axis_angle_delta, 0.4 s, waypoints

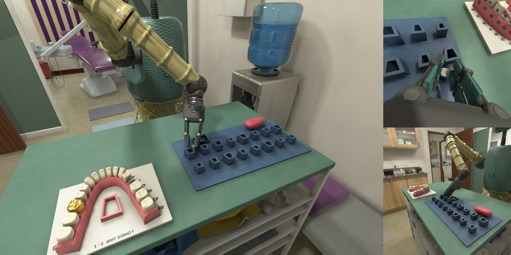R 729 -105 42, 55 -37 -75, -56 -83 0, 22. Base. Camera 1250 -351 478, -76 36 -54, 44 90 -2

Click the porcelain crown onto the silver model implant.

position: 0.0 -0.1 1.4; rotation: -0.04 0.14 -0.99 0.3; gripper: 1.4
base: 0.0 0.0 0.0
